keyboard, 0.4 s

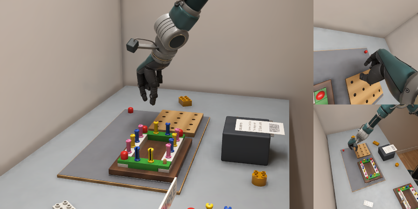R -24 351 1071, 3 100 -4, -50 5 86, 15, tips 15 25 125, 15 68 125, 7 43 74, -10 40 66, -21 39 59. Base. Camera 443, 0 33 95, 100 0 0

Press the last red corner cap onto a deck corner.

> a47 f1 w86 i1 j1 x1
